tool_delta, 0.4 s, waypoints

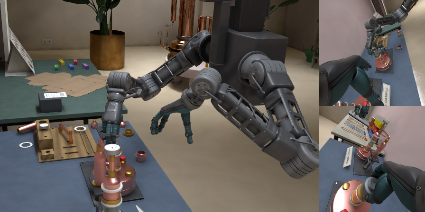R -136 643 1361, -1 100 -2, -18 -2 -98, 40, tips 15 19 124, 23 73 125, 6 74 125, -10 42 56. L 71 518 1149, 0 100 0, 82 0 -58, 96, tips 15 12 123, 21 -106 124, 4 -106 125, -13 -107 122. Base. Camera 851, 2 35 94, 100 -5 0

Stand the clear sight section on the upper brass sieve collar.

R500500511500500500485t501517497i499491498m500491497r500499500 L500500500
